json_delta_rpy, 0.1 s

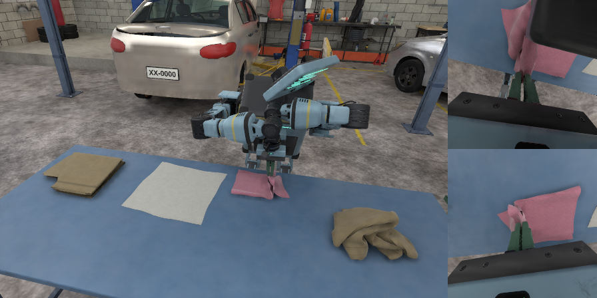R 483 11 935, -1 7 -100, 1 -100 -7, 2. L 366 10 948, -1 8 -100, 1 -100 -8, 8. Base. Camera 1420 2 1588, -84 -17 -51, -21 98 2

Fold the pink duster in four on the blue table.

{"right": {"position": {"x": 0.5, "y": -8.9, "z": -2.6}, "rotation": {"roll": 0.6, "pitch": 0.2, "yaw": 0.0}, "grip": 0.00}, "left": {"position": {"x": 0.7, "y": -9.9, "z": -2.2}, "grip": 0.04}}
